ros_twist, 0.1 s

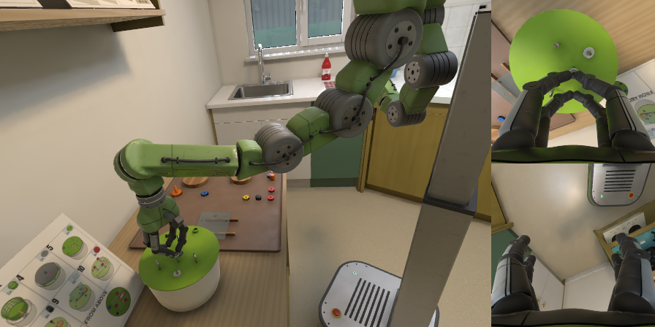R 251 -384 138, 0 0 -100, 0 100 0, 126, tips 18 -74 147, 18 74 147, -18 74 147, -18 -74 147. L 413 641 161, 0 0 -100, 3 100 0, 2, tips 18 9 146, 18 -10 146, -18 -5 146, -18 7 146. Base. Camera -73 861 647, 58 -65 -49, -79 -61 -12

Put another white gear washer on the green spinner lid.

right_twist: {linear: {x: 0.000, y: 0.000, z: 0.000}, angular: {x: 0.00, y: 0.00, z: 0.00}}
right_gripper: {position: 0.126}
right_thumb: {thumb_x: 0.000, thumb_y: 0.000, thumb_z: 0.000}
right_index: {index_x: 0.000, index_y: 0.000, index_z: 0.000}
right_middle: {middle_x: 0.000, middle_y: 0.000, middle_z: 0.000}
right_ring: {ring_x: 0.000, ring_y: 0.000, ring_z: 0.000}
left_twist: {linear: {x: -0.002, y: 0.001, z: -0.023}, angular: {x: 0.00, y: 0.00, z: 0.00}}
left_gripper: {position: 0.000}
left_thumb: {thumb_x: 0.000, thumb_y: 0.000, thumb_z: 0.000}
left_index: {index_x: 0.000, index_y: 0.000, index_z: 0.000}
left_middle: {middle_x: 0.000, middle_y: 0.000, middle_z: 0.000}
left_ring: {ring_x: 0.000, ring_y: 0.000, ring_z: 0.000}
cmd_vel: {linear: {x: 0.000, y: 0.000}, angular: {z: 0.00}}
